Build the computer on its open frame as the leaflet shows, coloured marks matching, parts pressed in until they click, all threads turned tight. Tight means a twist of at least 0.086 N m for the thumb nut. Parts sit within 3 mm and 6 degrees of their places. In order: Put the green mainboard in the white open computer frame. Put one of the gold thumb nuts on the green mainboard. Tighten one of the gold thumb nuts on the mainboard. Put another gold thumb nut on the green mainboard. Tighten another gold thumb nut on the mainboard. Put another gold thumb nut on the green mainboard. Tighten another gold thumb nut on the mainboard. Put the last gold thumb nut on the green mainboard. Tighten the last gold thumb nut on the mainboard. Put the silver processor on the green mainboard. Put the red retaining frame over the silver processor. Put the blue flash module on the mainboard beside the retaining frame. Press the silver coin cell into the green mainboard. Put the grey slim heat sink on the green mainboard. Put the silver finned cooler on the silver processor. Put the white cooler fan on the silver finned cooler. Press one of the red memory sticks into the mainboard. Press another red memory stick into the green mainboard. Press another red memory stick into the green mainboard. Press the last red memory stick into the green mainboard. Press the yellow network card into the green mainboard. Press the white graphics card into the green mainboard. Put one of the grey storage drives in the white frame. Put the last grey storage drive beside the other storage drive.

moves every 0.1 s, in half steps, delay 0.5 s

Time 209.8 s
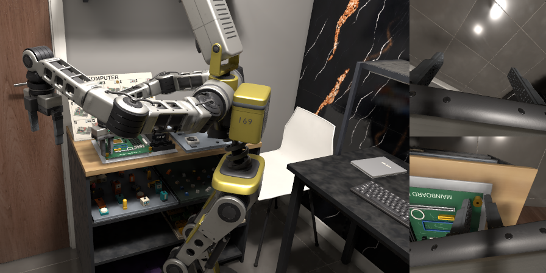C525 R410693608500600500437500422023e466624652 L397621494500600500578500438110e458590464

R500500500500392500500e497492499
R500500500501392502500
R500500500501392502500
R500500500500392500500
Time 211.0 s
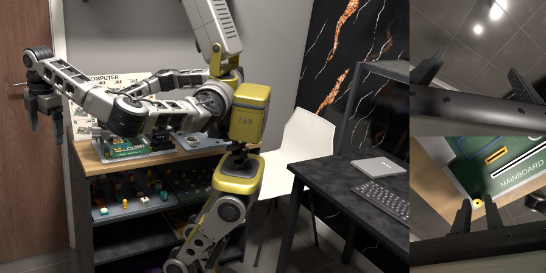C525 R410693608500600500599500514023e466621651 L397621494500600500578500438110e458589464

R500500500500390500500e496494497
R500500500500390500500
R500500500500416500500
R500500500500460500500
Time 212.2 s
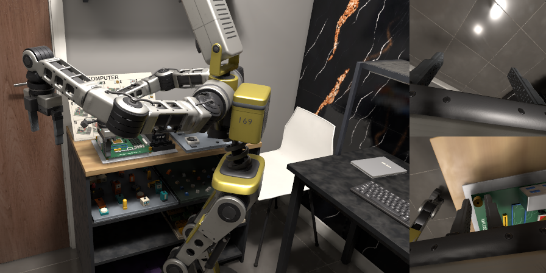C525 R410693608500600500452500588023e465620651 L397621494500600500578500438110e458590464

R500500500500508500500
R500500500500546500500
R500500500500586500500e500498500
R500500500500604500500
R500500500500608500500
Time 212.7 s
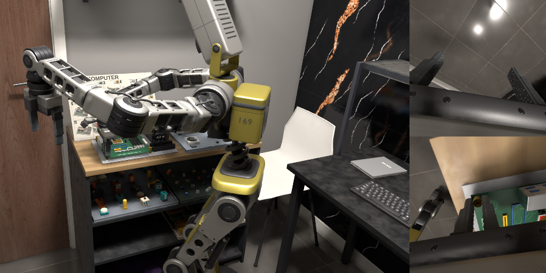C525 R410693608500600500452500588015e465620651 L397621494500600500578500438110e458590464

R500500500500610500500e500502500
R500500500500610500500
R500500500500608500500
R500500500500608500500e500500500
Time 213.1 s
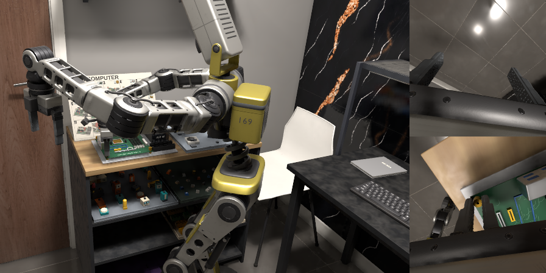C525 R410693608500600500484500599015e465620651 L397621494500600500578500438110e458590464

R500500500500608500500
R500500500500608500500
R500500500500610500500
R500500500500610500500e499500498
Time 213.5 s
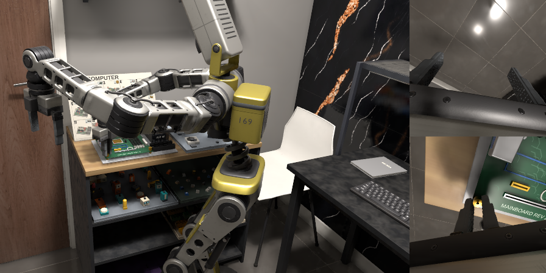C525 R410693608500600500562500578015e465621651 L397621494500600500578500438110e458590464

R500500500500608500500
R500500500500608500500
R500500500498608501500
R500500500498608501500e502502504
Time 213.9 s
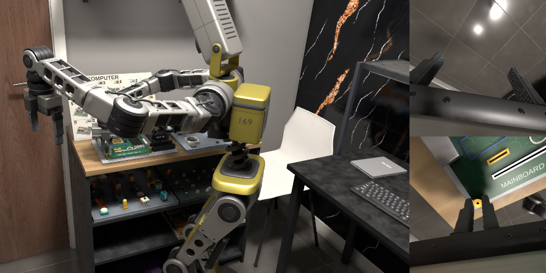C525 R410693608500600500600500508015e466621651 L397621494500600500578500438110e458590464

R500500500500608500500
R500500500500610500500
R500500500500610500500e500502500
R500500500500608500500
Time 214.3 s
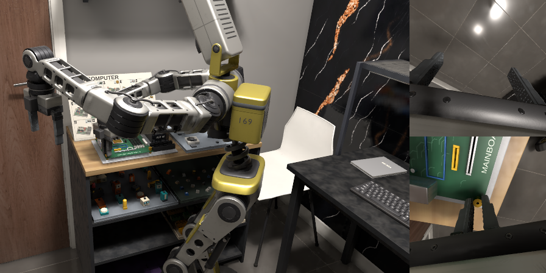C525 R410693608500600500580500439015e466622651 L397621494500600500578500438110e458590464

R500500500500608500500
R500500500500610500500
R500500500498610501500e500504500
R500500500498608501500
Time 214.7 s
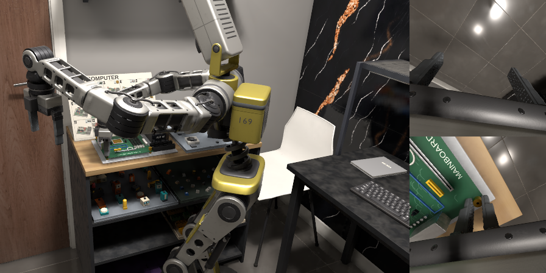C525 R410693608500600500499500400015e466624651 L397621494500600500578500438110e458590464

R500500500500608500500
R500502500500610500500e499504498
R500502500500610500500
R500500500500602500500
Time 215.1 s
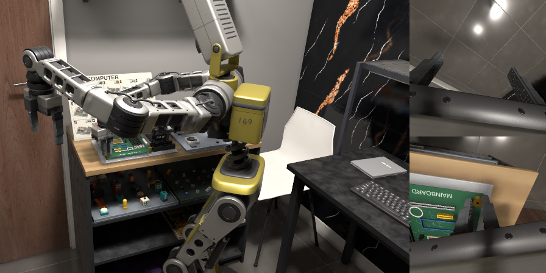C525 R410693608500600500426500433016e466625651 L397621494500600500578500438110e458590464

R500500500500564500500
hold
R500500500500504500500
hold
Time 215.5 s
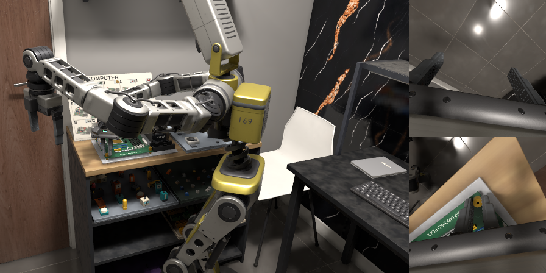C525 R410693608500600500400500509016e467626651 L397621494500600500578500438110e458590464

R500500500500500500510
R500500500500500500508
hold
hold
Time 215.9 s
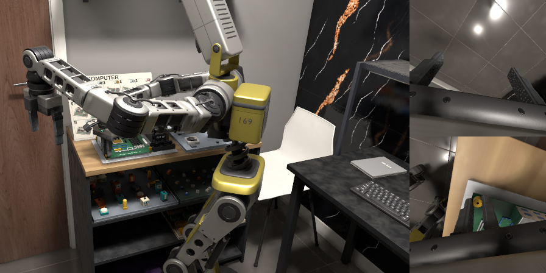C525 R410693608500600500416500555015e467627651 L397621494500600500578500438110e458590464

R501496502500498500500
R506478508500492500500
R513458516500486500500
R523458527500476500500
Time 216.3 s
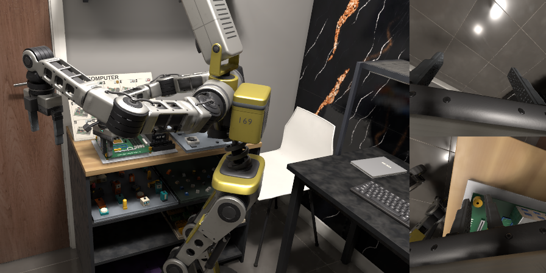C525 R410693608500600500417500555023e467627651 L397621494500600500578500438110e458590464

R529470535500466500500e519478551
R531482538500462500500
R532486537499462498500
R532490537499464498500
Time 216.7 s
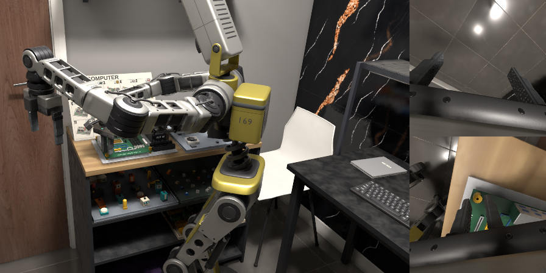C525 R411689609500600500414500552023e467626653 L397621494500600500578500438110e458590464

R532490537500464500500
R532492537502462499500
R533492535502462499500
R533492535499464498500
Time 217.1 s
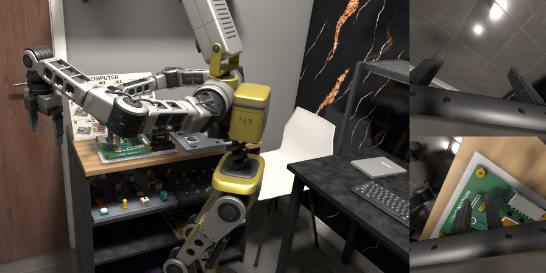C525 R417683617499600500404499528023e471622663 L397621494500600500578500438110e458589464

R534490536499464498500
R534490536500462500500
R535492534500462500500e533484535
R535492534500464500500
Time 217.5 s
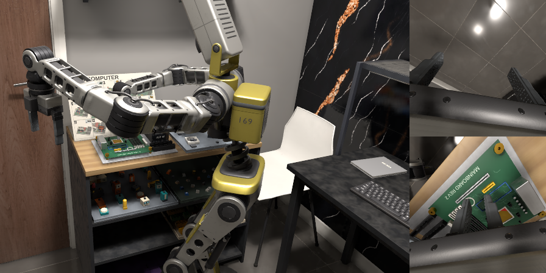C525 R424681625499600500400499500023e477620673 L397621494500600500578500438110e458589464

R533492535502464499500
R535492534501464497500
R537490533499464498500
R536490531500462500500
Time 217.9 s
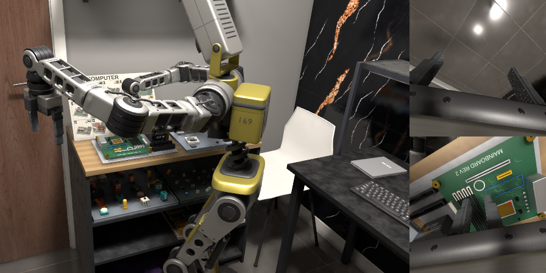C525 R432679633499600500404499471023e484619681 L397621494500600500578500438110e458589464

R534492532500462500500
R535492534500464500500
R537490533500464500503
R538490530502462499500
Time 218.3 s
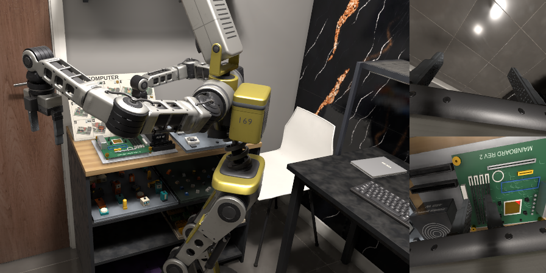C525 R440677641500600500416500446023e492616688 L397621494500600500578500438110e458590464

R536492531502462499500
R536492531499464498500
R538492530499464498500
R540492529500462500500
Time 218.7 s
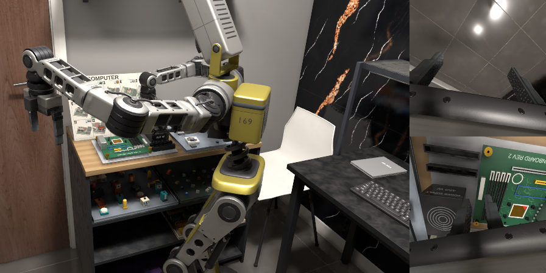C525 R448675648499600500435499424023e502614694 L397621494500600500578500438110e458590464

R539492527500462500504
R539492527502464499500
R536492527502466499500
R522494518500478500500
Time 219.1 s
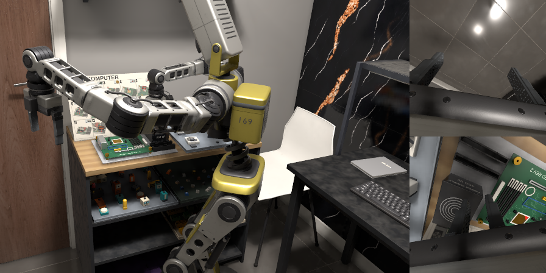C525 R456673655500600500459500409026e512613698 L397621494500600500578500438110e458590464

hold
hold
hold
hold
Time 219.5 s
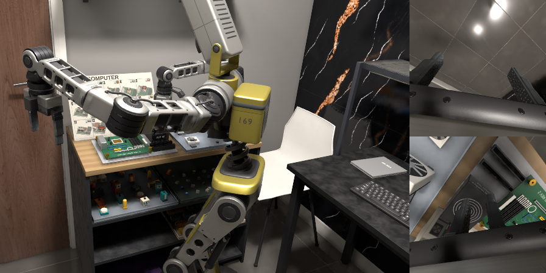C525 R465671661500600500486500401026e523611701 L397621494500600500578500438110e458590464

hold
R517496511500484500503
R534492523500468500500
R541492528500464500500
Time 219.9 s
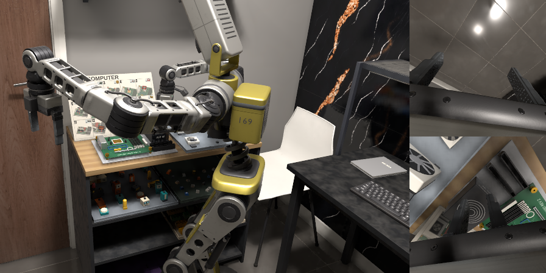C525 R466671662500600500493500400030e527610701 L397621494500600500578500438110e458590464

R540492527500464500500
R540494527499462498500
R540494527499462498504
R540494527502462499500
R541496524502462499500
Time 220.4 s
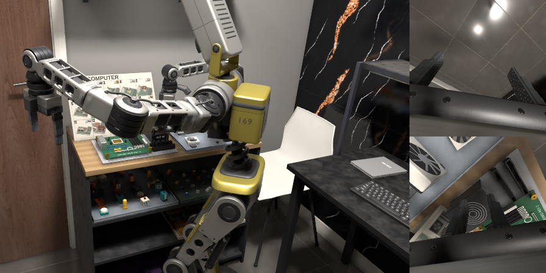C525 R470670665500600500505500400033e532609702 L397621494500600500578500438110e458590464

R541498524500464500500
R541500524500464500504
R541500524500462500500
R542500526500462500500e552498483
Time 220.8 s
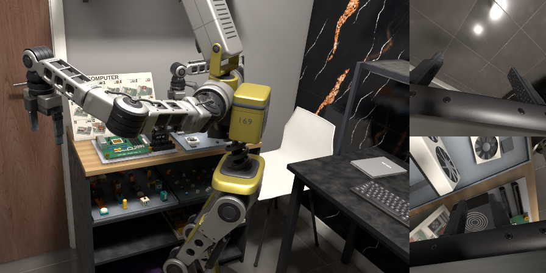C525 R479668671500600499533499406037e544607701 L397621494500600500578500438110e458590464

R543500523500462500500
R543500523500462500500
R543500523500464500500
R542500521500464500500
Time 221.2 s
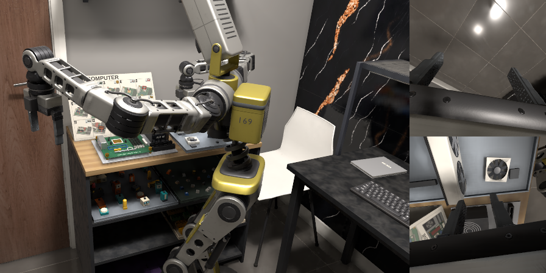C525 R488668676500600500558500419041e556605699 L397621494500600500578500438110e458590464

R544500520502462499500
R545500522502462499500
R545500522500462500500e544498467
R544502520499462498500
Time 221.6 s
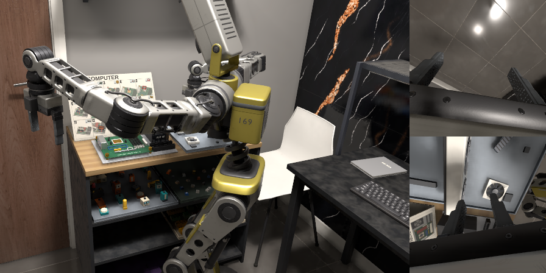C525 R498668682500600500579500439041e568604694 L397621494500600500578500438110e458590464

R544504520500462500500
R544508520500464500500
R546514519500464500500
R546522519500462500500e527496468
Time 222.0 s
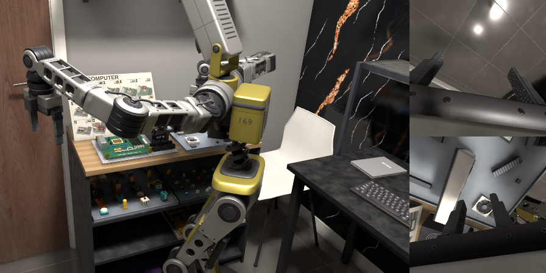C525 R507668687500600500593500463041e579602687 L397621494500600500578500438110e458590464

R548536518502462499500e524496472
R548550518502462499500e518496478
R545562518500462500500e512498485
R544568516500464500500
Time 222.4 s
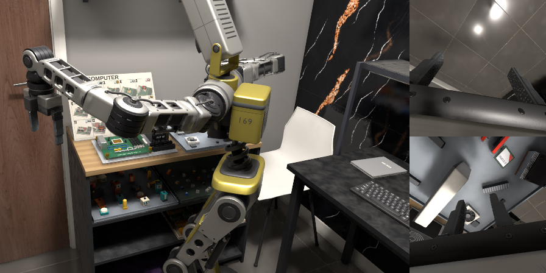C525 R517669691500600500600500491041e587600680 L397621494500600500578500438110e458590464

R536558513500470500500
R530544510500478500500
R516524505
hold
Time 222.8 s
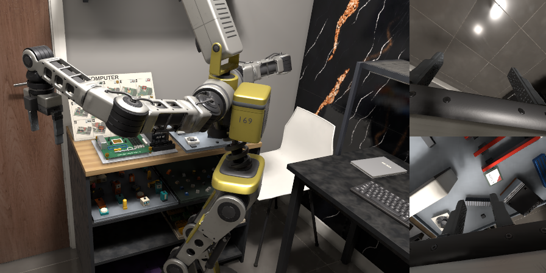C525 R527677695500600500598500520041e592599674 L397621494500600500578500438110e458589464

hold
hold
hold
R497518499
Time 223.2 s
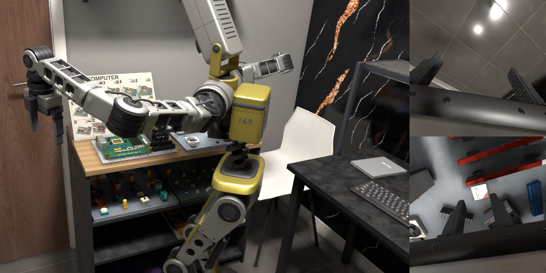C525 R536689698500600500591500542041e593599673 L397621494500600500578500438110e458590464

R497536499e487512518
R498538501e489518514
R500530500
R500516500
R500504500
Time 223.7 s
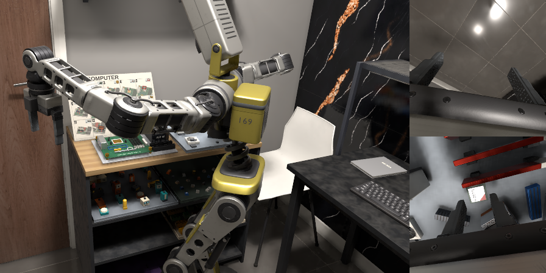C525 R536690699500600500591500542041e593599673 L397621494500600500578500438110e458590464

hold
hold
R500500500500500500460
hold
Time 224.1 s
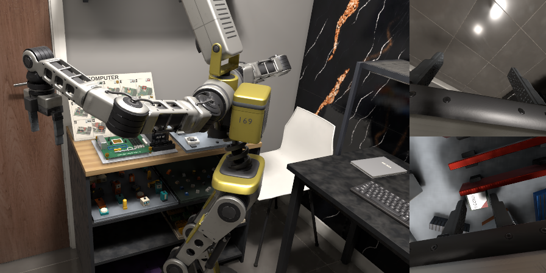C525 R536698699500600500591500542041e591602676 L397621494500600500578500438110e458590464

hold
hold
R500494500
R500484500
R500478500
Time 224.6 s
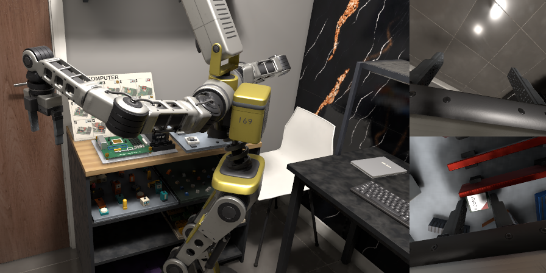C525 R536698699500600500591500542041e590602676 L397621494500600500578500438110e458589464

R500478500
R500484500
hold
hold
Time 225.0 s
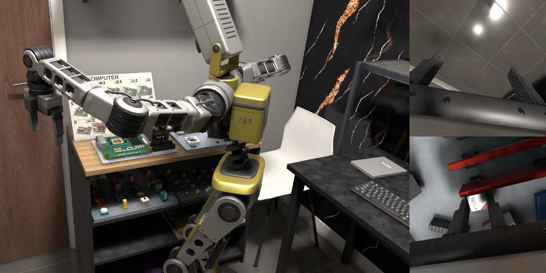C525 R536697699500600500591500542030e591602676 L397621494500600500578500438110e458589464

hold
R497474499
R491446496500504500500e511492483
R476428488500510500500e509492487
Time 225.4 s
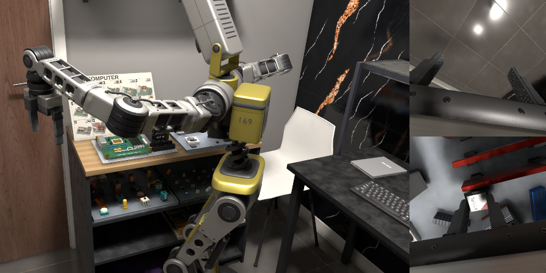C525 R536693699500600500591500542030e592600674 L397621494500600500578500438110e458589464

R458420483500516500500e501498497
R441426476499522498500e486502521
R426436468499526498500e467508541
R412454464500530500500e447512559
R406472460500534500500e432520569
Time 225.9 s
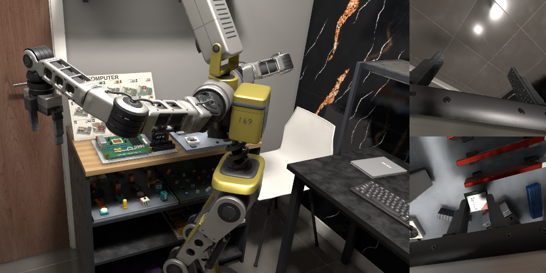C525 R535688698500600500591500541030e593599672 L397621494500600500578500438110e458589464

R403484460500534500500
R403492460500534500500
R402498458498536501500
R400502459498538501500
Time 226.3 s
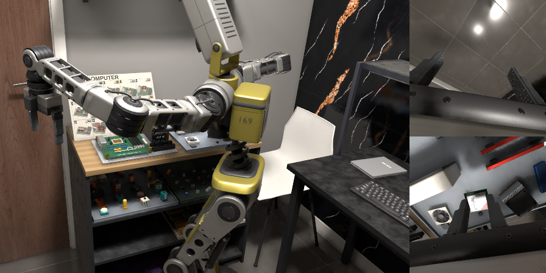C525 R523671693500600500596500527030e590599676 L397621494500600500578500438110e458589464

R400504459500536500500
R402506458501536502500
R403512460501536502500
R403518460500536500500e383516508
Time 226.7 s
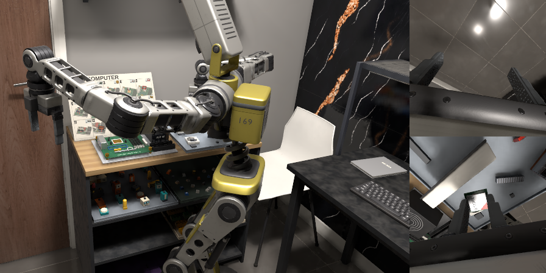C525 R502667684501600501600499501030e572603691 L397621494500600500578500438110e458590464

R403520460500534500500e387508499
R403518460501534502500e393510489
R403518460499536503500
R406522460499536503500
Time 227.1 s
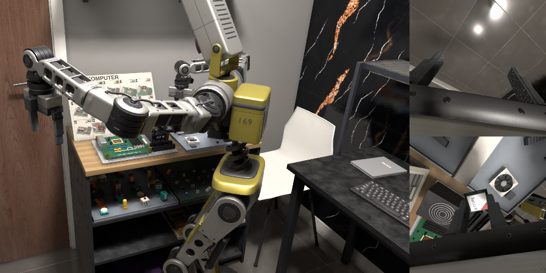C525 R480668675501600500596499474030e546607701 L397621494500600500578500438110e458590464

R406524460501534502500
R406526460500534500500
R406530460500534500500
R407534462501534502500
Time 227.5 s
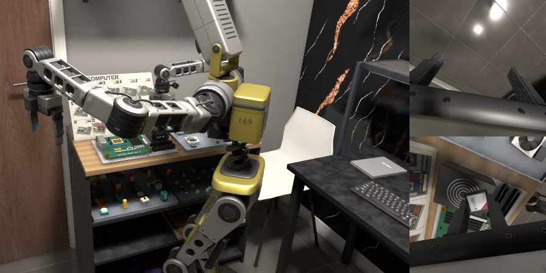C525 R461671667501600500588499452030e520611700 L397621494500600500578500438110e458590464

R412538464499532503500
R421540468499528503500
R442540478501520502500
R461536486501514502500
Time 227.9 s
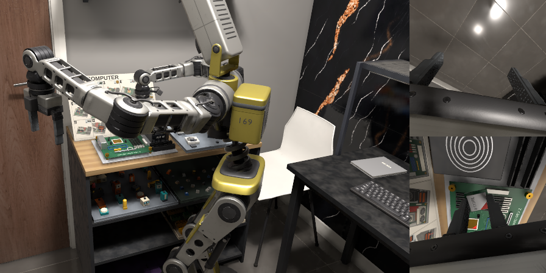C525 R440676657501600500572499430030e499615692 L397621494500600500578500438110e458590464

R482522496
R496506500
hold
hold
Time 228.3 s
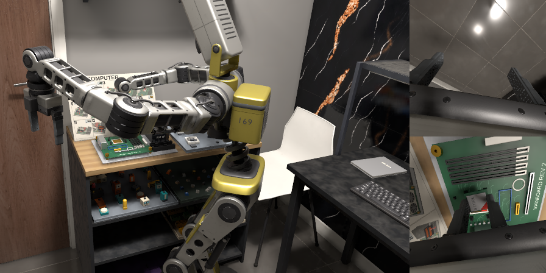C525 R418685648501600499550499413030e482620679 L397621494500600500578500438110e458590464

R500508500
R498516501
R498518501
R501514502
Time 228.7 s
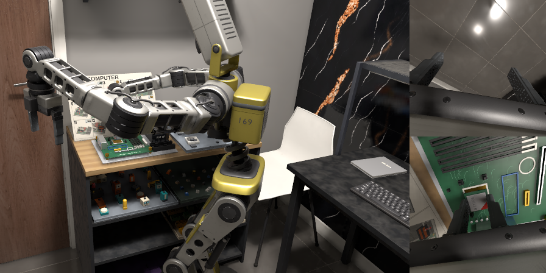C525 R413690646500600500544500410030e478623674 L397621494500600500578500438110e458590464

R501510502
R500510500
hold
hold
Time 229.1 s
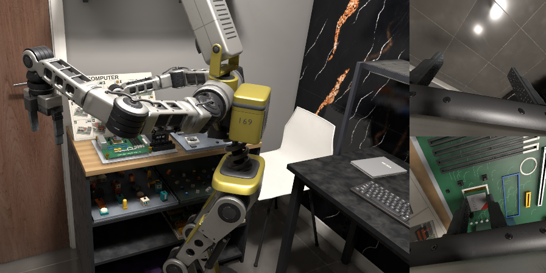C525 R413692646500600500545499411030e478624673 L397621494500600500578500438110e458590464

R500504500500500500500
hold
R500504500500500500510
R500504500500500500507
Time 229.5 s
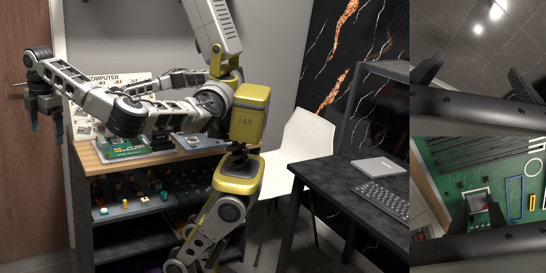C525 R413694646500600500545500411030e478625673 L397621494500600500578500438110e458590464

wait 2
R502498499
R509480504e504484512
R517456511500502500500e513472525
R533448526500506500500e530472541
